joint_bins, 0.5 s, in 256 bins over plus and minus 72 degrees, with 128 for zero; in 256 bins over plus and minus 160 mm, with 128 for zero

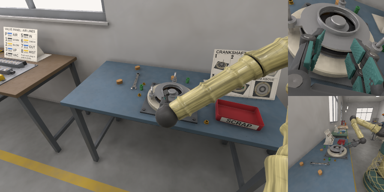R joints 128 47 33 141 -151 -92 -49, 647 -318 113, 78 -47 -43, -51 -86 1, 49. Torso joints 568. Base. Camera 133 -25 608, 75 -22 -62, -28 -96 0

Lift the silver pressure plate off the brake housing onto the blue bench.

123 127 127 126 124 128 131 113 128 128 128 128
